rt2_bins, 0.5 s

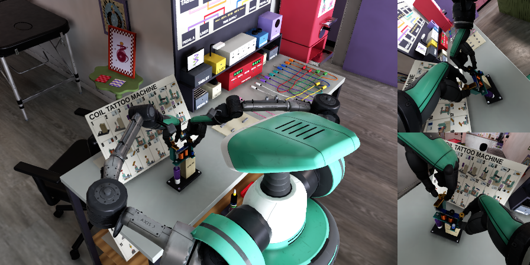R 464 -151 1061, 3 44 -90, 100 1 4, 3, tips 15 34 124, 16 59 126, 7 44 63, -10 43 56, -22 42 51. L 485 -74 1102, 0 -4 -100, -9 99 -4, 8, tips 14 -31 125, 17 -64 126, 7 -44 72, -9 -40 65, -21 -40 57. Base. Camera -223 566 1950, 51 -56 -65, -74 -67 0

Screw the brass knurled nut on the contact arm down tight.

0 128 128 128 128 128 128 255 129 128 128 128 128 128 128 128 128 128 128 128 128 128 128 128 128 128 128 128 128 255 126 118 126 129 138 126 128 128 128 128 128 128 128 128 128 128 128 128
